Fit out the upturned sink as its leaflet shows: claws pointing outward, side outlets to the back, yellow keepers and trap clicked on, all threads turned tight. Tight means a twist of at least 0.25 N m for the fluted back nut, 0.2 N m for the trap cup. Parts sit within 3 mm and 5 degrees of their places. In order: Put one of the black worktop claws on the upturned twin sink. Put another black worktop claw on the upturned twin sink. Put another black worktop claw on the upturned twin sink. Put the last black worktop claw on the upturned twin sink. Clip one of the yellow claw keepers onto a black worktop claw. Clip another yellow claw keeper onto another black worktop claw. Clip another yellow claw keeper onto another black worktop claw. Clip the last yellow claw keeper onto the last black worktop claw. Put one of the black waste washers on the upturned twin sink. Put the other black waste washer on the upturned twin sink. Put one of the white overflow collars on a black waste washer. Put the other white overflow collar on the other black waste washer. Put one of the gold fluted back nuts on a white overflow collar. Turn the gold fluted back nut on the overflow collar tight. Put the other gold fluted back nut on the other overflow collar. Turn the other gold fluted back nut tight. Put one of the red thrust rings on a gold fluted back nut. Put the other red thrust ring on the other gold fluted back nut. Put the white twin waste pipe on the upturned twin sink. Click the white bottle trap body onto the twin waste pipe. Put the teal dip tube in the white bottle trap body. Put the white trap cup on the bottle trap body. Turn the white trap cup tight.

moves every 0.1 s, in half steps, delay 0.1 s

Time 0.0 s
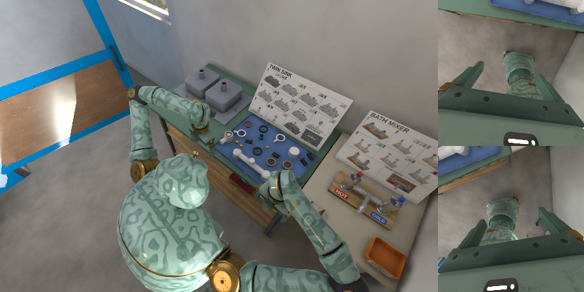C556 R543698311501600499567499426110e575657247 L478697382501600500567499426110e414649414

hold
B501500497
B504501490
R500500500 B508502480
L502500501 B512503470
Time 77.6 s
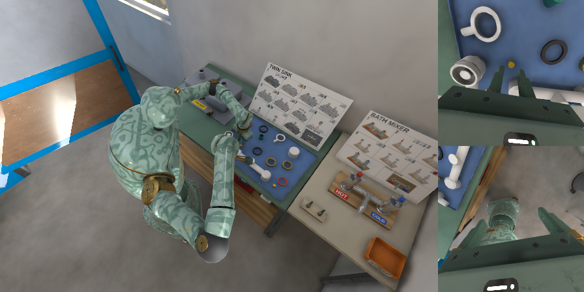C556 R502698343500600499512499401110e491657274 L528755427500600501565501424029e487701486

hold
hold
hold
L497500501
hold
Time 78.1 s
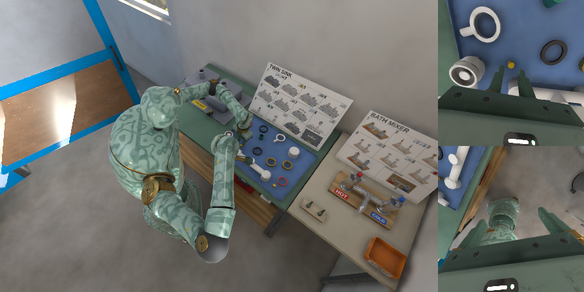C556 R502698343500600499512499401110e491657274 L528755427500600501565501424029e487701487

hold
L500500500
L502518501498500499500
L502534501
L502538501498500499500
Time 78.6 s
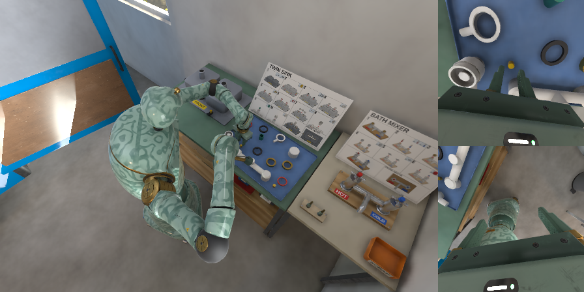C556 R502698343500600499512499401110e491657274 L528758428500600500565500424029e486704487

L500532500
L498522499
L498512499
L500506500
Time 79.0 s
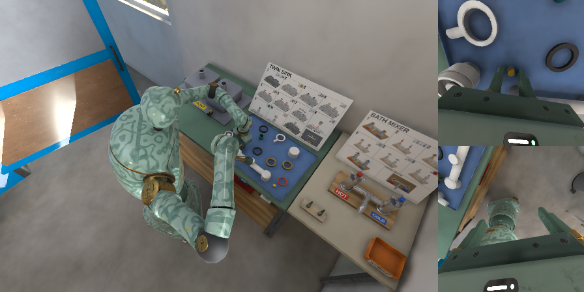C556 R502698344500600499512499401110e491657274 L528764428500600500565500424029e486707486

hold
hold
L498498499500500500471
hold
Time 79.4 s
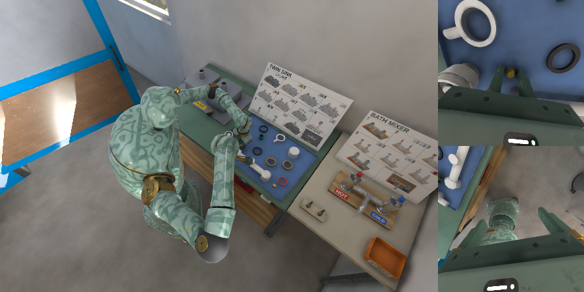C556 R502698344500600499512499401110e491657274 L528765428500600500565500424024e486707486

hold
L500500500
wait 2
L498474514500504500500
L497450536500506500500
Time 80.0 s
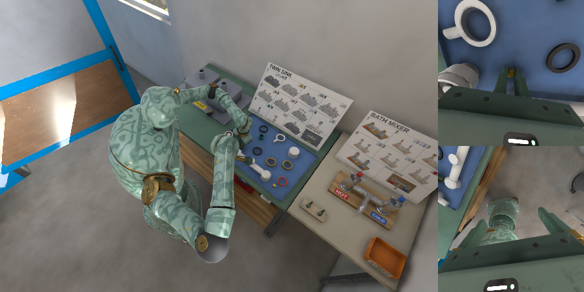C556 R502698343500600499512499401110e491657274 L528763429500600500565500424015e485706487

L495442573500512500500
L491446601500518500500
L488448618500520500500
L484452620500522500500
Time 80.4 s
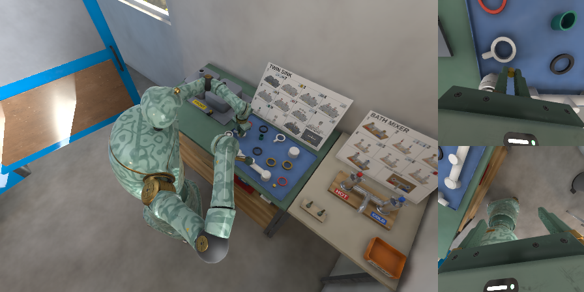C556 R502698344500600499512499401110e491657273 L526751448501600499555499417015e475699500

L481452617502522501500e433482555
L477450617502522501500
L472450617501522503500
L469450616502522501500
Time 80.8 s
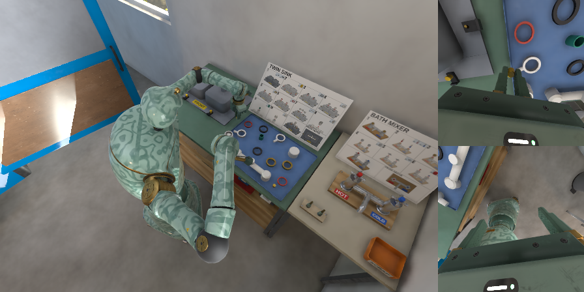C556 R502698343500600499512499401110e491657273 L523742470501600499542499409015e464696509

L465450614500522500500
L462450612500522500500
L458450611502522501500
L454450609502524501500
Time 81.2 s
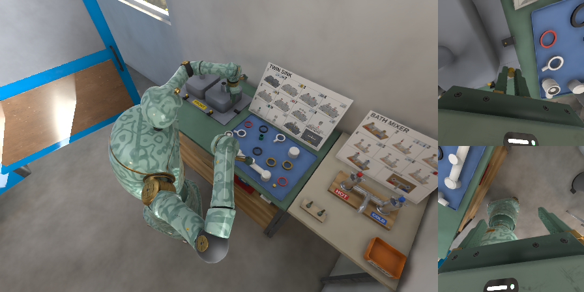C556 R502698344500600499512499401110e491657273 L514730498501600499525499403015e445690518

L448452608502524501500
L444456608502524501500
L437470608500524500500
L431482607500524500500
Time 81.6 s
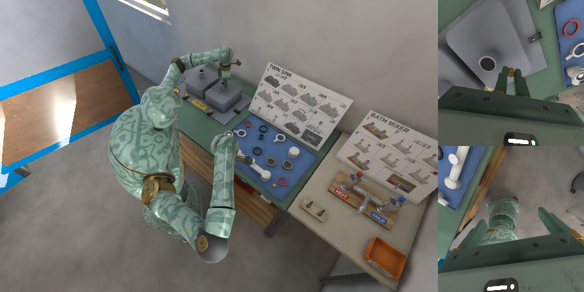C556 R502698344500600499512499401110e491657274 L502721521501600499506499400015e432687520

L427494605502524501500
L422498603502524501500
L417500598502524501500
L414500595502524501500
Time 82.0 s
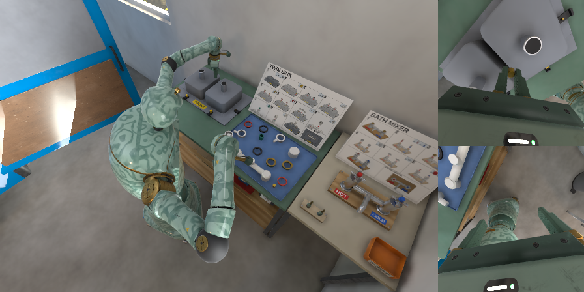C556 R502698344500600499512499401110e491657274 L485720543500600499488499401015e419685521

L412500591503524499500
L409500588503524499500
L402502585502524501500
L401510580502524501500
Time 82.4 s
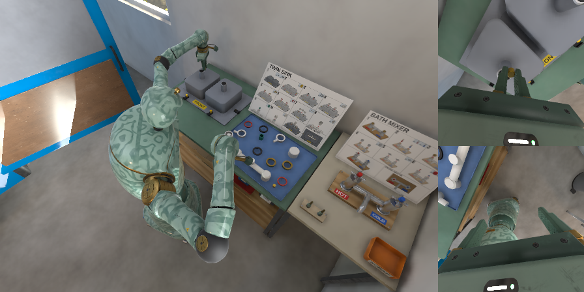C556 R502698344500600499512499401110e491657274 L468720560501600499473500404015e412684520

L405532573500522500500e470508493
L410554566500520500500e475514493
L419574557502518501500e478514494
L427586548502516501500
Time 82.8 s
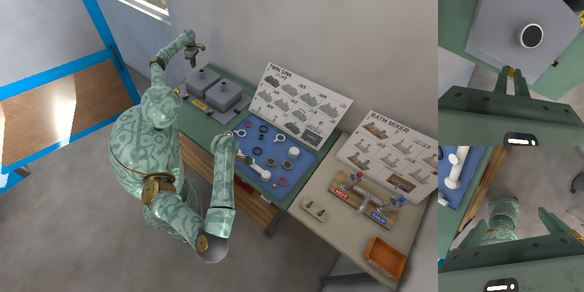C556 R502697344500600499512499401110e491657274 L445731577500600499457499410015e405686518

L447588535503512499500
L466582522503508499500
L484564510
L497542503
